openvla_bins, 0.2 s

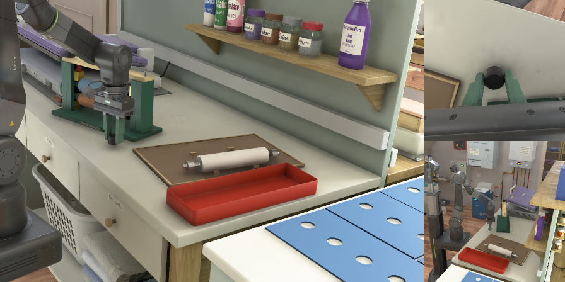R -271 -11 1508, -7 93 35, -82 -26 51, 31. Camera 570, 7 -93 -35

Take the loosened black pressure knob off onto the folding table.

128 129 128 128 128 128 1
